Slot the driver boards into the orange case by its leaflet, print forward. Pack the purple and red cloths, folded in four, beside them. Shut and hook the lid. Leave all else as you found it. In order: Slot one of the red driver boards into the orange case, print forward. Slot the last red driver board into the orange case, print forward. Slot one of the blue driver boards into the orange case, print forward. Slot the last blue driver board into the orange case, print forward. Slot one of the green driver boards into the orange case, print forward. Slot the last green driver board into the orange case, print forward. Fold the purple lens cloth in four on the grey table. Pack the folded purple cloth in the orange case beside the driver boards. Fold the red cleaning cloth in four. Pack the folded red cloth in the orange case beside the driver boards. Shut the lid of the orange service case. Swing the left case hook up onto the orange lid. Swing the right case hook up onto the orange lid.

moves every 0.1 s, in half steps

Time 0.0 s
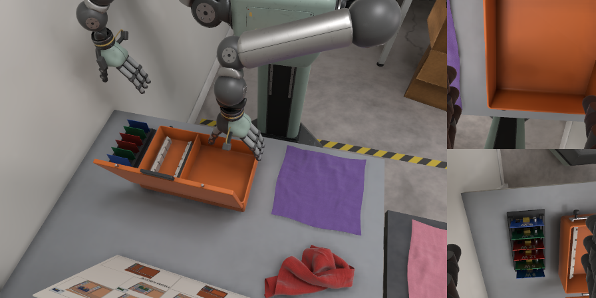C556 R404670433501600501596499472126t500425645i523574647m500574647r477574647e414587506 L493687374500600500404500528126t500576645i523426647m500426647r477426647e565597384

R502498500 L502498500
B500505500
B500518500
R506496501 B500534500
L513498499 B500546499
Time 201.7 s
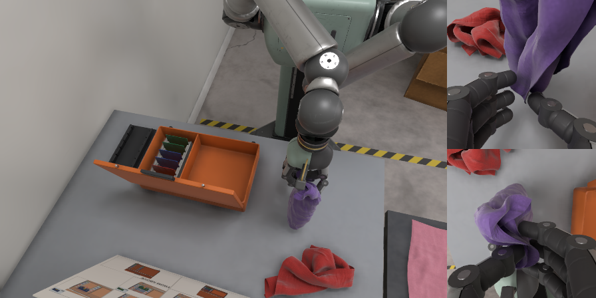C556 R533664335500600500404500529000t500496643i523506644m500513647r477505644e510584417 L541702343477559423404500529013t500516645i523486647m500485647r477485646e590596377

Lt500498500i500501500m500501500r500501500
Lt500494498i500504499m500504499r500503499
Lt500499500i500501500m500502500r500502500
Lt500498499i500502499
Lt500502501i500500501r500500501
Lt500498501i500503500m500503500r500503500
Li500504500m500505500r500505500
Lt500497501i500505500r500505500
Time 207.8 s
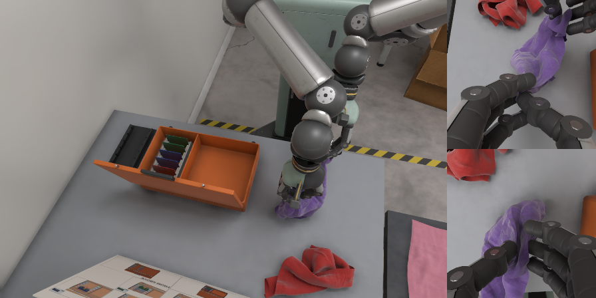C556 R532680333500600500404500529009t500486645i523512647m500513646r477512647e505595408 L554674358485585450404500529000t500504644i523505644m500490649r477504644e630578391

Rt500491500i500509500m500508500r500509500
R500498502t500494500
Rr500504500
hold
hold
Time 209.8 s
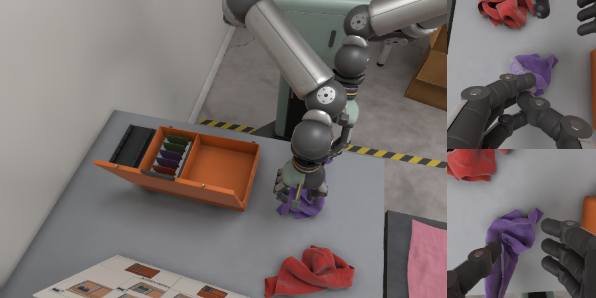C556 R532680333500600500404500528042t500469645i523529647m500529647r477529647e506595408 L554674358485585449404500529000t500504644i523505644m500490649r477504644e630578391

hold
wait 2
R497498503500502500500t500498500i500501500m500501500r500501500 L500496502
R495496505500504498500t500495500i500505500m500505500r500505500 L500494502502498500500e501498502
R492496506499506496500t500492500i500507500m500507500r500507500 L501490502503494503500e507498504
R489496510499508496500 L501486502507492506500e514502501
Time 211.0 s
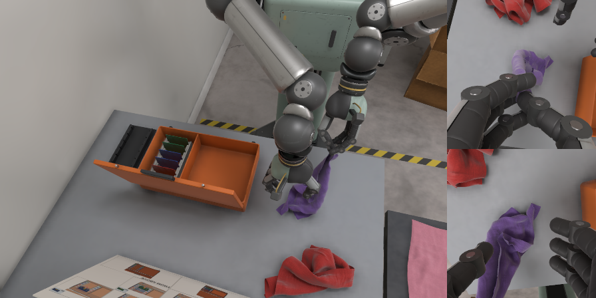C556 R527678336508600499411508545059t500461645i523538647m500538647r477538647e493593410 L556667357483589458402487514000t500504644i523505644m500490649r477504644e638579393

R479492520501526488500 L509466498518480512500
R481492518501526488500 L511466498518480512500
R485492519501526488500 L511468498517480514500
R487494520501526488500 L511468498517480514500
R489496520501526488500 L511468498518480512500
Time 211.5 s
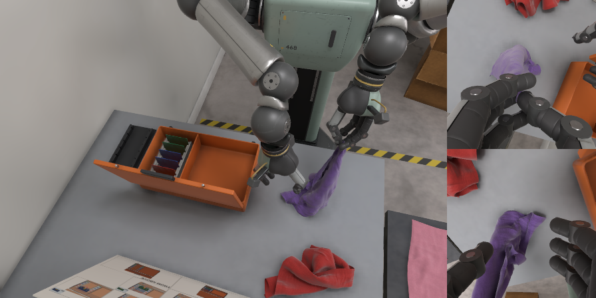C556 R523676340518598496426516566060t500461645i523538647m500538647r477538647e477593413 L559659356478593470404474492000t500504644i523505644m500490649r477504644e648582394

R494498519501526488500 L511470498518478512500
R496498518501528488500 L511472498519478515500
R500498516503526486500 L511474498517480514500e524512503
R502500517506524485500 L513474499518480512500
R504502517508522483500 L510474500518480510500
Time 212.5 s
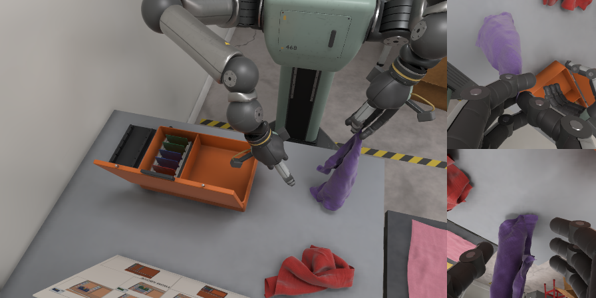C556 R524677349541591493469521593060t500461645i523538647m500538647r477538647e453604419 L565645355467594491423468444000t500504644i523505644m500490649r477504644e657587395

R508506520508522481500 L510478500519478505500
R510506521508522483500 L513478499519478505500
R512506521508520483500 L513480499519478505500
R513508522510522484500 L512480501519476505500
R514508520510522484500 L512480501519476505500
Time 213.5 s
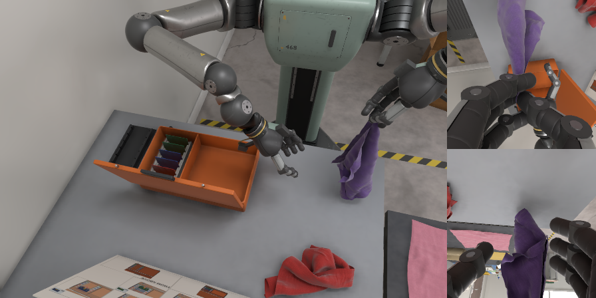C556 R533682359563577485514508599060t500461645i523538647m500538647r477538647e436623426 L572635354457590510457490410000t500504644i523505644m500490649r477504644e660590394

R521510517507518487500 L510488500516482504500e508498510
R517508516505514489500 L510488502512486503500e503498505
R513506513504510491500 L506492501510488502500e502502500
R510506511504508493500 L504494501508490502500
R509502506501506494500 L503496503506494501500
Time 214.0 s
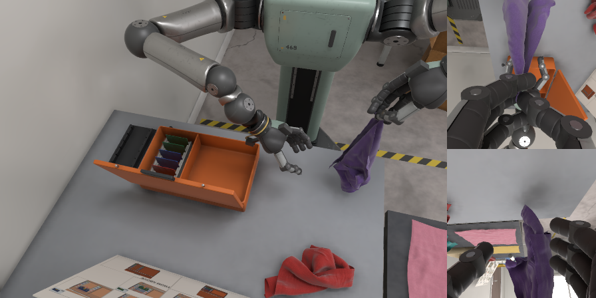C556 R537685362567571481527501596060t500461645i523538647m500538647r477538647e433629428 L574633354453587514470499405000t500504644i523505644m500490649r477504644e662590396

R505502505501504496500 L501496502
hold
hold
L500498502500498500500
hold
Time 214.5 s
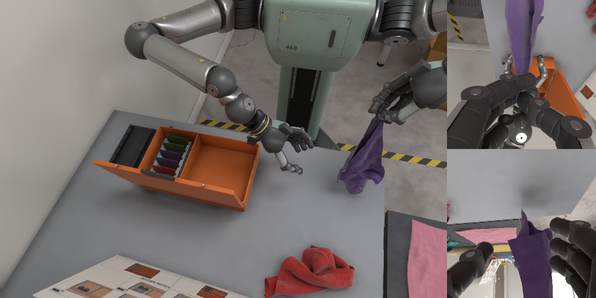C556 R538685362568570480528500596060t500461645i523538647m500538647r477538647e433630429 L574632354452587514471500404000t500504644i523505644m500490649r477504644e662590396

L501498504
hold
hold
hold
hold
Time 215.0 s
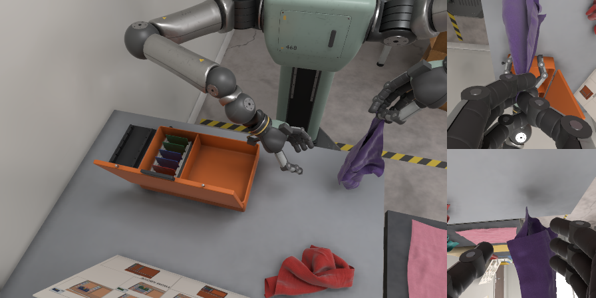C556 R538685362568570480528500596060t500461645i523538647m500538647r477538647e433630429 L574632354452587514472500404000t500504644i523505644m500490649r477504644e662591396

hold
hold
hold
hold
hold
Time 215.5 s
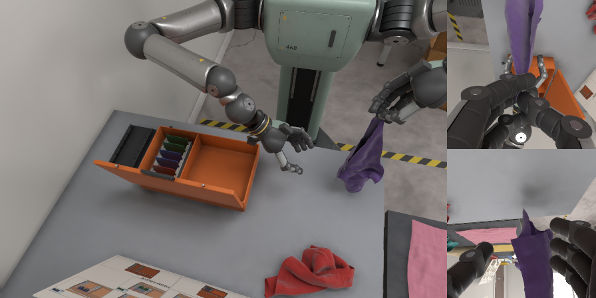C556 R538685362568570480528500596060t500461645i523538647m500538647r477538647e433630429 L574632354452587514472500404000t500504644i523505644m500490649r477504644e662591396

hold
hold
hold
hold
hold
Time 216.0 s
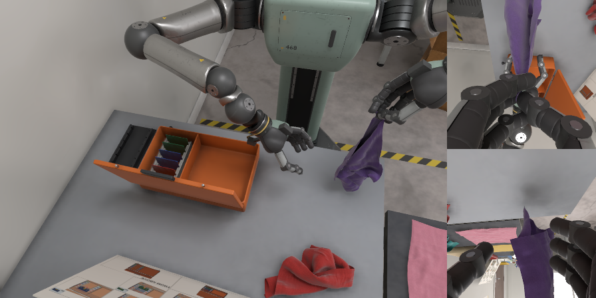C556 R538685362568570480528500596060t500461645i523538647m500538647r477538647e433630429 L574632354452587514472500404000t500504644i523505644m500490649r477504644e662591396

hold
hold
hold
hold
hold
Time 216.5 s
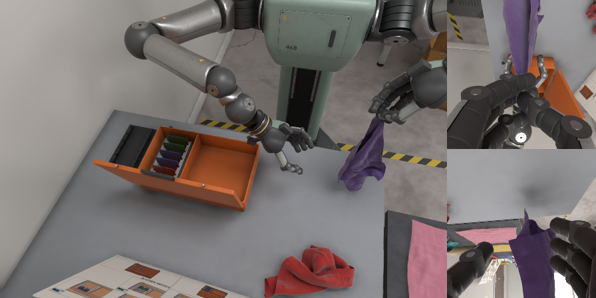C556 R538685362568570480528500596060t500461645i523538647m500538647r477538647e433630429 L574632354452587514472500404000t500504644i523505644m500490649r477504644e662591396

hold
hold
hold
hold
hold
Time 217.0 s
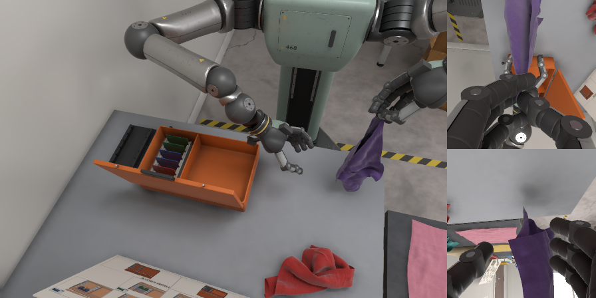C556 R538685362568570480528500596060t500461645i523538647m500538647r477538647e433630429 L574632354452587514472500404000t500504644i523505644m500490649r477504644e662591396

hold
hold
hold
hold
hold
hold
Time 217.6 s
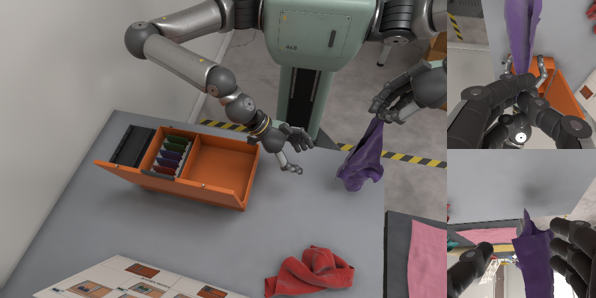C556 R538685362568570480528500596060t500461645i523538647m500538647r477538647e433630429 L574632354452587514472500404000t500504644i523505644m500490649r477504644e662591396

Rt500501500
R502498499500498500500t500504500i500496500m500496500r500496500 L500500502498504501500
R503500495500494500500t500505500i500495500m500495500r500495500 L500500502496508501500
R504504491500488500500t500505500i500495500m500495500r500495500 L500498502491516502500
R506506485500482502500t500505500i500495500m500495500r500495500 L500498502487522503500
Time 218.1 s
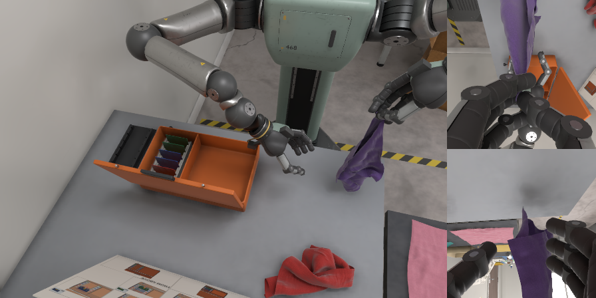C556 R539686361569570485522500598051t500465645i523533647m500533647r477533647e434630427 L574632354452587514463495407000t500504644i523505644m500490649r477504644e662590396

R508506481500478502500t500503499i500499500m500498500r500498500 L500498502485528505500
R511506480500476500500t500508498i500496499m500496499r500496499 L501498502484530507500
R511506480498476500500t500501500i500499500m500499500r500499500 L501498502484530507500
R510508482498476500500t500504500i500497500m500497500r500497500 L499500504483530504500
R511506480500476500500t500499500i500499500m500500501r500500501 L499498504483530504500
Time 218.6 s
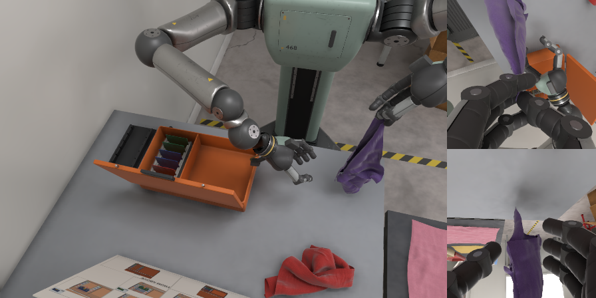C556 R542688355571570500499500600042t500470645i523530646m500530647r477530646e442629418 L574633354452587514440480423000t500504644i523505644m500490649r477504644e662589397

R511506480500476500500t500499500 L499498504482530506500
R511508480498476501500 L500498502484530507500
R511508480498476501500 L499498504482532506500
R509508479500476500500m500500499 L499498504483532504500
R508506481500476500500r500500499 L499498504485530505500e495500495
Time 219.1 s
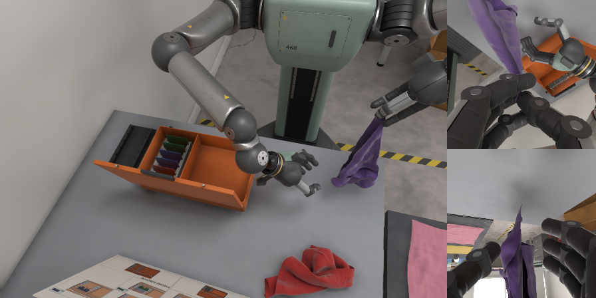C556 R544690349569570517477500597044t500469644i523529646m500530647r477530647e455626408 L574632354452587514422466447000t500504644i523505644m500490649r477504644e662588399

R508504483500478502500 L500498502485528505500
R510504484500480502500 L500500502486524505500
R507504489498484500500 L499498504489518504500
R503502495498492500500 L499498504493510503500
R500500500500496500500
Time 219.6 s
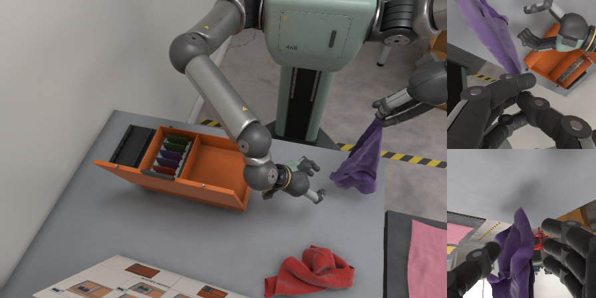C556 R546691346566571526464500593044t500469644i523529646m500530646r477530646e468623402 L574632354452586514416459465000t500504644i523505644m500490649r477504644e662589399

L497498503500502500500
hold
hold
hold
hold
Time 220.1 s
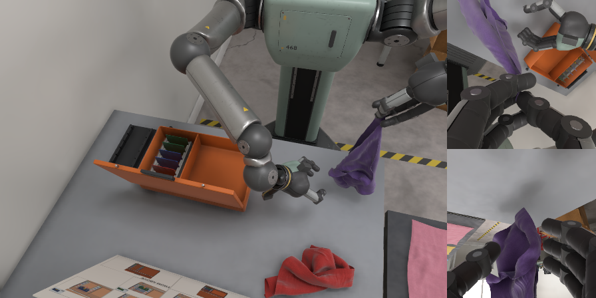C556 R546691346566571526463500593044t500469644i523529646m500530646r477530646e469623402 L574632354452586515416459465000t500504644i523505644m500490649r477504644e662588399

hold
hold
hold
hold
hold
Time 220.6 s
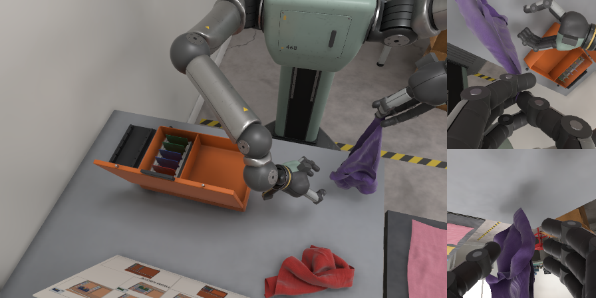C556 R546691346566571526463500593044t500469644i523529646m500530646r477530646e469623402 L574632354452586515416459465000t500504644i523505644m500490649r477504644e662588399

hold
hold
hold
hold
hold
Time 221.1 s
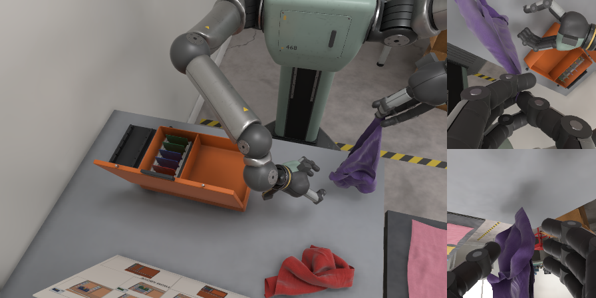C556 R546691346566571526463500593044t500469644i523529646m500530646r477530646e469623402 L574632354452586515416459465000t500504644i523505644m500490649r477504644e662588399

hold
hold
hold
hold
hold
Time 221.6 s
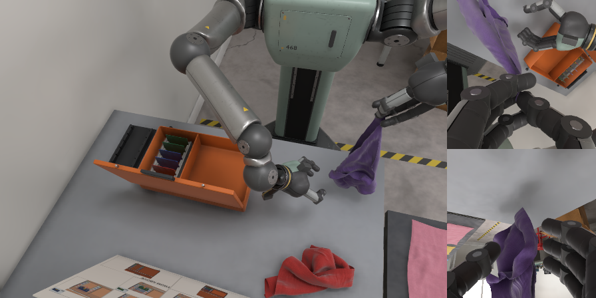C556 R546691346566571526463500593044t500469644i523529646m500530646r477530646e469623402 L574632354452586515416459465000t500504644i523505644m500490649r477504644e662588399

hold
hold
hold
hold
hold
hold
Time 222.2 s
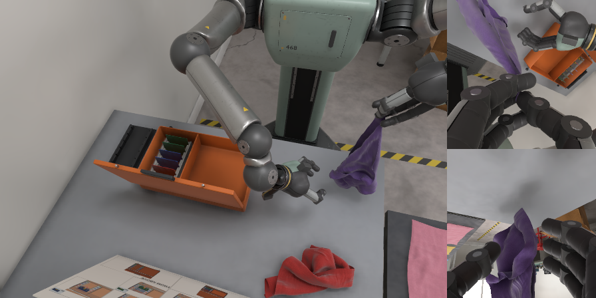C556 R546691346566571526463500593044t500469644i523529646m500530646r477530646e469623402 L574632354452586515416459465000t500504644i523505644m500490649r477504644e662588399

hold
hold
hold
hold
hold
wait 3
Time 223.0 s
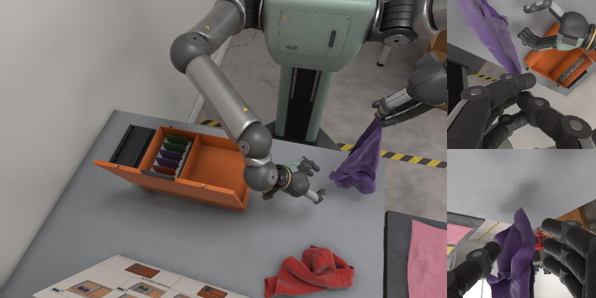C556 R546691346566571526463500593044t500469644i523529646m500530646r477530646e469623402 L574632354452586515416459465000t500504644i523505644m500490649r477504644e662588399

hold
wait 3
R497498505500504500500
R495498511500508500500
R494500519500516500500
R494500525500522500500
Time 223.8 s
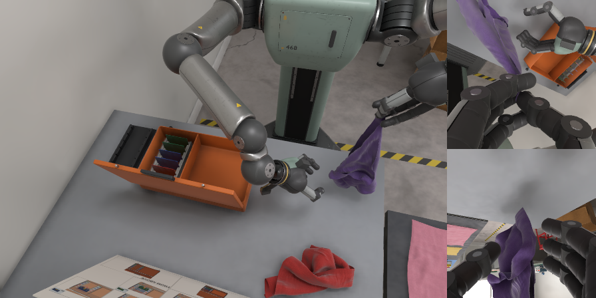C556 R546692348568571520471500596044t500469644i523529646m500530646r477530646e463624404 L574632354452586515416459465000t500504644i523505644m500490649r477504644e662588399

R493500529500526498500
R495498530500530498500
R498498528500530500500e442518536
R500500529500528500500
R502500527500528500500
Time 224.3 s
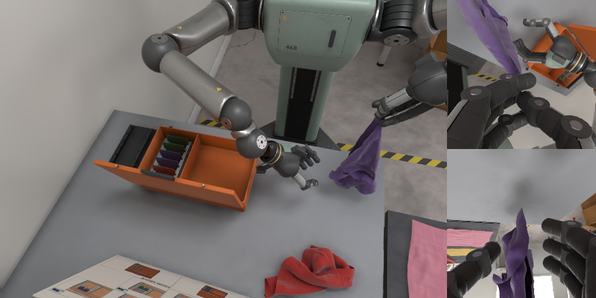C556 R545692355570571502498500600044t500469644i523529646m500530646r477530646e447630414 L574632354452586515416459465000t500504644i523505644m500490649r477504644e662588399

R504500528500530498500
R508498527500530498500
R510500527500530498500
R513500526500530500500
R513498524500528500500
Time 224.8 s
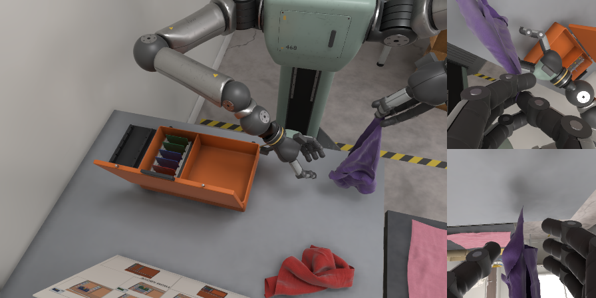C556 R548692361568571482526500597044t500469644i523529646m500530646r477530646e439634420 L574632354452586515416459465000t500504644i523505644m500490649r477504644e662588399

R515500524500526500500
R513502522500524500500
R511500515500518500500
R506498510500510500500
R503500505
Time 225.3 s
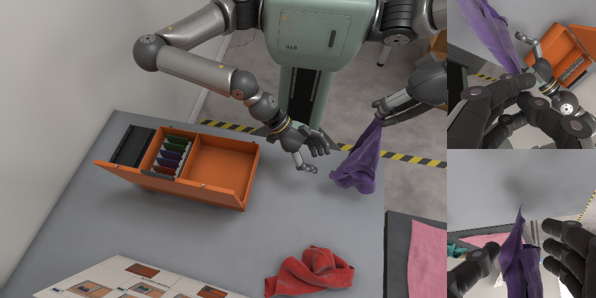C556 R550693364564571471541500591044t500469644i523529646m500530646r477530646e438635421 L574632354452586515416459465000t500504644i523505644m500490649r477504644e662588399

hold
hold
hold
R498498501500498500500 L499498504
R494498499500496500500 L499498504500498498500
R491496496500490500500e500494502 L499498504503496497500
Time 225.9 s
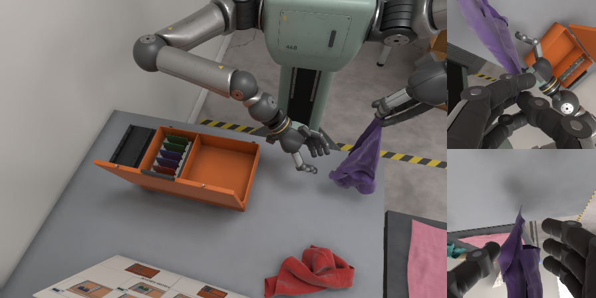C556 R550693364565571472540500592044t500469644i523529646m500530646r477530646e438635421 L574632354452587515416460465000t500504644i523505644m500490649r477504644e662588399

R487496493500484500500e502494500 L498498501507494496500
R484496488498478500500e500496500 L498498501510492494500
R481498483500474500500 L500498502510492494500
R483498484500470500500 L499500504510492494500
R488498483500470500500 L500500502510490494500
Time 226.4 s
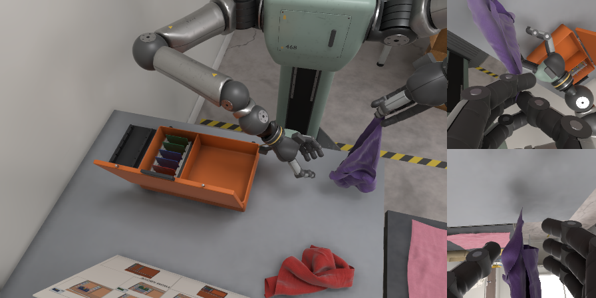C556 R546693361569571486520500598044t500469644i523529646m500530646r477530646e439634420 L574632354455588519417467456000t500504644i523505644m500490649r477504644e658586397

R490496481498472500500 L500498502512490493500
R492496482498472500500 L500498502512490493500
R490498481500470502500 L498498501510490492500
R492500482500470502500 L499498504510490494500
R496500481500472500500 L500498502510490494500
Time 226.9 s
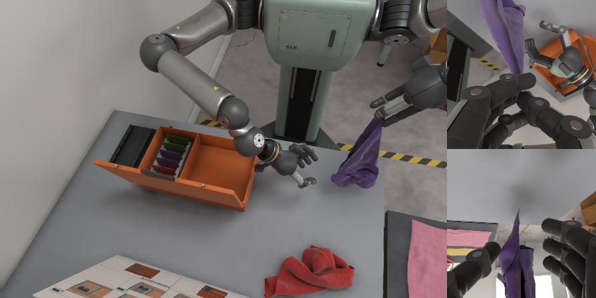C556 R544692355571571506492500600044t500469644i523529646m500530646r477530646e446630414 L574632354459588524420477445000t500504644i523505644m500490649r477504644e653583396

R496500481500472500500 L500498502512490493500
R499500479500470502500 L498498501512492493500e469482503
R503500478500472502500 L500498502510492494500
R509500479500472500500 L501498504510490494500
R511498478498472500500 L500500502512490493500
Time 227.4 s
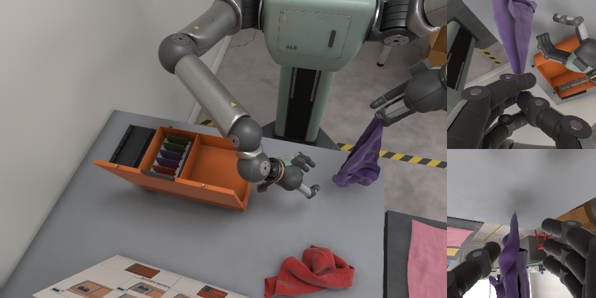C556 R544692349567570525466499594044t500469644i523529646m500530646r477530646e462625404 L574632354462588529424488436000t500504644i523505644m500490649r477504644e647580396

R514500476498470501500 L498500501512490493500
R516500477500472502500 L498500501510490494500e472486504
R517500479500476500500 L499498504507492496500
R514498485498480500500 L501498506507494496500
R508498492498488500500 L499498504505496497500
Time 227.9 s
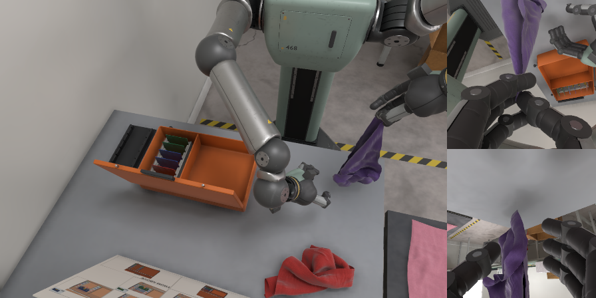C556 R548692343559570539445500583044t500469644i523529646m500530646r477530646e486622397 L575632354464587534429498430000t500504644i523505644m500490649r477504644e641577397

R503498497500492500500 L495498503503498497500
R500500500
hold
hold
hold
R499498504
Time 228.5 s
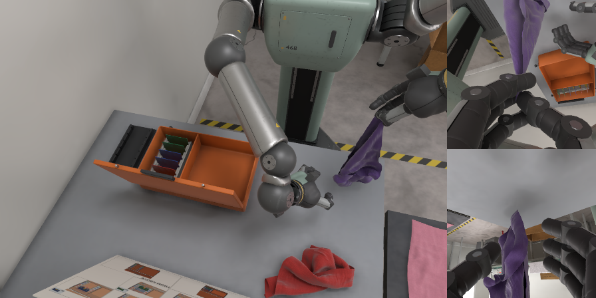C556 R549693342558570541442500581044t500469644i523529646m500530646r477530646e490623396 L574632354465587535430500429000t500504644i523505644m500490649r477504644e640576397

hold
L497500503
R497498503
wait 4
R497498505498502501500t500498500i500502500m500501500r500501500 L497498505500498500500
R495496505498504501500t500496500i500505500m500504500r500504500
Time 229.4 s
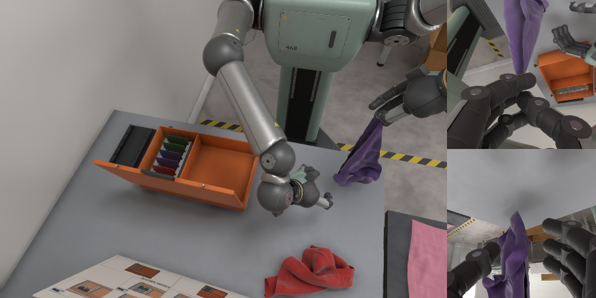C556 R548692342558571540443500582045t500468644i523530646m500531646r477531646e489622397 L574632354464587535430500428000t500504644i523505644m500490649r477504644e640577397

R488492506500508502500 L492500506500496500500
R482488506499512504500 L490500508500492500500
R475484509499516506500 L486500509500490500500
R473480512497518505500 L483498510500490500500
R468478513496522507500 L481498512500488500500e519514490
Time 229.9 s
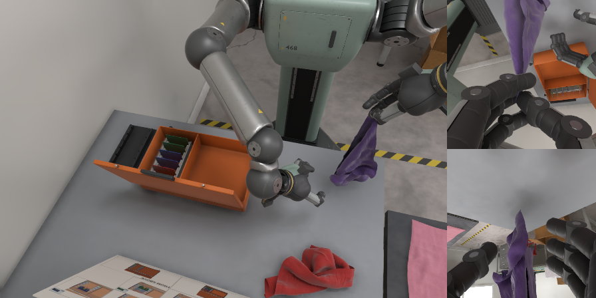C556 R543689344559574531454499589051t500465644i523534646m500534646r477534646e479618400 L571633355462586533436501423000t500504644i523505644m500490649r477504644e644580395

R464480512496524507500 L479498512500486500500e520514492
R466482515498522508500 L478498513498486500500e514512493
R466482515498522508500 L476498513499486498500e508512494
R464480514496522507500 L474498513499486498500e504510491
R462480514496524507500 L472500514499488498500
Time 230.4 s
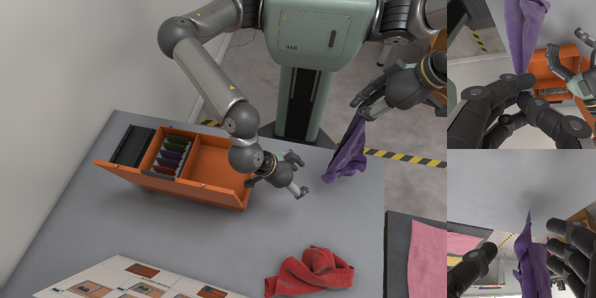C556 R534684346559579516474500597051t500465644i523534646m500534646r477534646e462615408 L564633357459587527446501416000t500504644i523505644m500490649r477504644e649584393

R463482516498524508500 L472500514498488500500
R463484516498522510500 L470500514498486500500
R465486517499520512500 L472500514499486498500
R465486519501518515500 L472500514499488498500
R465486525502518517500 L470502516499488498500
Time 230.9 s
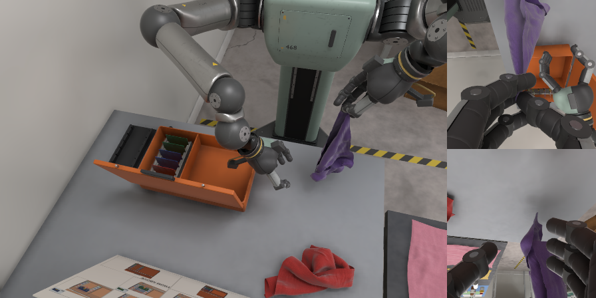C556 R523681350551586504494499600051t500465644i523534646m500534646r477534646e451612416 L557633360458588521457500410000t500504644i523505644m500490649r477504644e649586391

R465486527503518515500 L468502515499486498500
R466486531501518515500 L465502517499486498500
R466486533500518516500 L465502517499486498500
R465486537502518517500 L465502517499488498500
R467488537502518517500 L465502517499488498500
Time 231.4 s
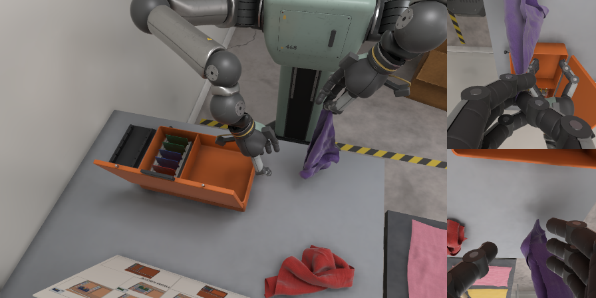C556 R514678358538593497512498599051t500465644i523534646m500534646r477534646e446607424 L547634364458590514468500405000t500504644i523505644m500490649r477504644e646586388

R469490538503516515500 L464502514499488498500
R469490536501516515500 L466502515498488500500
R474492531501514513500 L472502514498490500500
R482494527502510509500e498484516 L479502512500492498500
R488496518501506506500 L486500507
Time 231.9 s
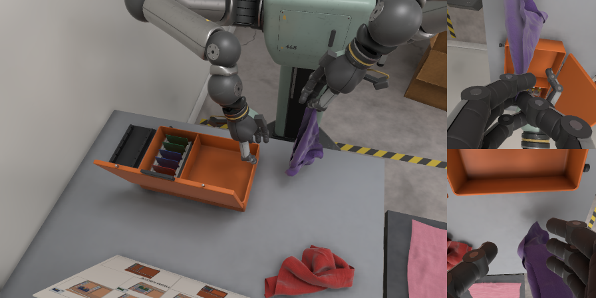C556 R506676366527596494524500597051t500465644i523534646m500534646r477534646e442603431 L539635367459591510477500403000t500504644i523505644m500490649r477504644e640586386

R491498510501504504500 L491500504500498500500
hold
R501498504
hold
hold
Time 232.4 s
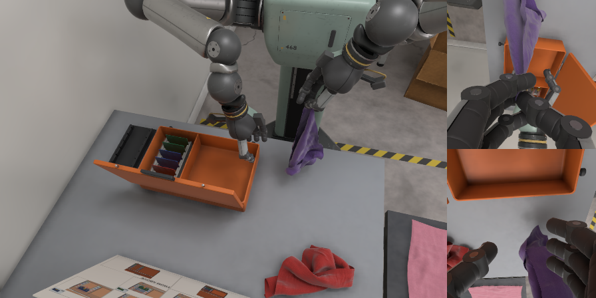C556 R505676367525597494525500597051t500465644i523534646m500534646r477534646e442602432 L538635367459591510478500403000t500504644i523505644m500490649r477504644e639586386

hold
hold
R502498500
R502498499 L504498501
hold
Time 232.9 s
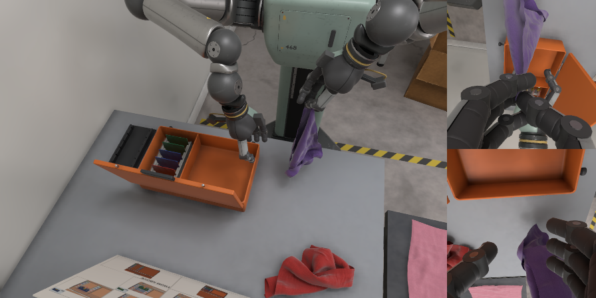C556 R506676366525597494525500597051t500465644i523534646m500534646r477534646e442602432 L539635366459591510478500403000t500504644i523505644m500490649r477504644e639586386

hold
hold
hold
hold
hold
